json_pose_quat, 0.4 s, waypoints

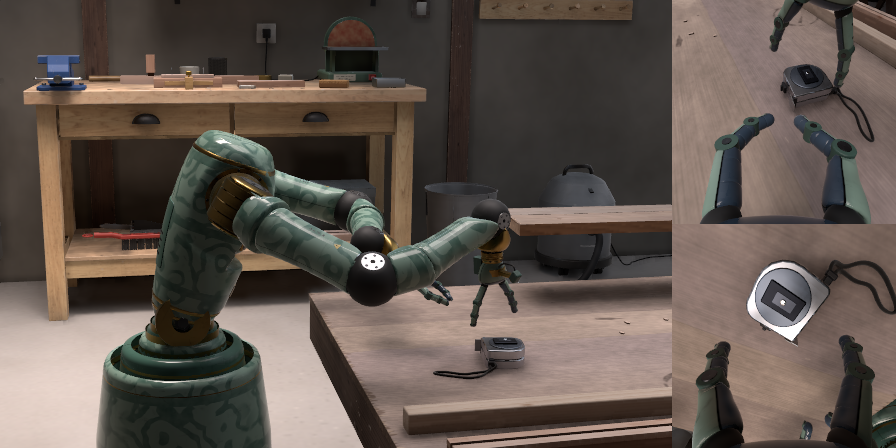R 535 -264 80, 8 -1 -100, -91 -41 -7, 83, tips 0 -50 96, 0 49 97. L 468 -196 91, 74 -43 -52, -52 -85 -3, 15, tips 0 13 96, 0 -13 97. Camera -32 -1728 575, 19 96 -21, 98 -19 1
{"right": {"position": [0.535, -0.264, 0.080], "rotation": [0.018, -0.839, 0.543, -0.036], "gripper": 0.083, "thumb": [0.000, -0.050, 0.096], "index": [0.000, 0.049, 0.097]}, "left": {"position": [0.468, -0.196, 0.091], "rotation": [0.120, 0.836, -0.242, 0.477], "gripper": 0.015, "thumb": [0.000, 0.013, 0.096], "index": [0.000, -0.013, 0.097]}}

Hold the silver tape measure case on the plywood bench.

{"right": {"position": [0.539, -0.262, 0.074], "rotation": [-0.007, -0.818, 0.575, -0.016], "thumb": [0.000, -0.049, 0.096]}, "left": {"position": [0.479, -0.212, 0.051], "rotation": [0.106, 0.865, -0.214, 0.442]}}
